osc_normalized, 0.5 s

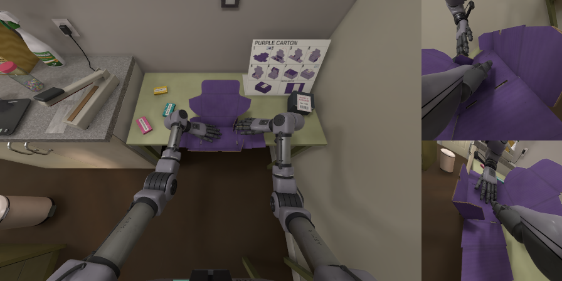R 551 -227 825, -5 3 -100, 50 87 0, 29, tips 55 104 74, 30 143 98, 5 153 103, -20 144 97, -44 122 85. L 571 42 750, -1 -20 -98, -1 98 -20, 29, tips 56 -104 74, 30 -143 97, 5 -153 102, -20 -144 98, -44 -121 87. Base. Head 0 66. Camera 220 0 1511, 41 0 -91, 0 -100 0

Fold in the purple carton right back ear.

[-0.015, 0.041, 0.000, 0.007, 0.017, -0.056, 0.41, 0.000, 0.000, 0.000, 0.000, 0.000, 0.000, 0.000, -0.002, 0.002, 0.000, 0.000, 0.000, 0.000, 0.000, 0.000, 0.000, 0.000, 0.000, 0.000, 0.000, 0.000, 0.70, 0.000, 0.000, 0.000, 0.000, 0.000, 0.000, 0.000, 0.000, 0.000, 0.000, 0.002, 0.011, 0.000, 0.000, 0.000, 0.000, 0.000, 0.000, 0.000, 0.000]
